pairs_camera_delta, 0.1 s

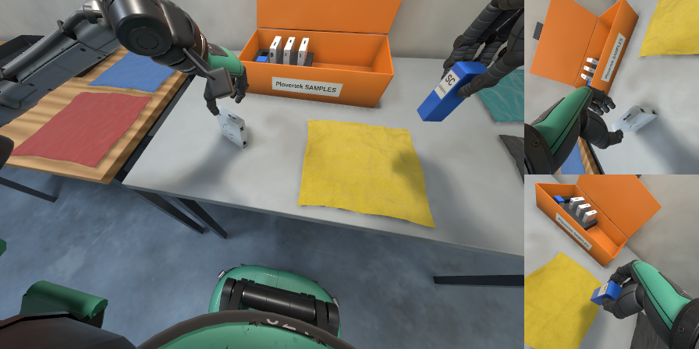R 282 -133 245, 5 52 85, 12 -85 51, 25, tips 15 29 124, 21 69 125, 4 70 125, -13 64 121, -28 66 109. L -79 -159 387, -18 32 93, -67 65 -36, 45, tips 14 -16 124, 21 -77 125, 4 -77 125, -12 -77 122, -28 -79 109. Base. Head 12 44. Camera 360, -6 -51 -86

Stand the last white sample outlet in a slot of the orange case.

R: position x=+0 y=+0 z=+0 grip=-15 thumb thumb_x=+1 thumb_y=+14 thumb_z=-4 index index_x=+0 index_y=-9 index_z=-2 middle middle_x=+0 middle_y=-5 middle_z=-1 ring ring_x=+0 ring_y=+0 ring_z=+0 little little_x=+0 little_y=+0 little_z=+0 | L: position x=-1 y=+2 z=+2 rotation rx=+0.2 ry=-0.2 rz=+0.1 grip=+1 thumb thumb_x=+0 thumb_y=+0 thumb_z=+0 index index_x=+0 index_y=+0 index_z=+0 middle middle_x=+0 middle_y=+1 middle_z=+0 ring ring_x=+0 ring_y=+1 ring_z=+0 little little_x=+0 little_y=+0 little_z=+0 | base forward=+0 left=+0 turn_left=+0.0
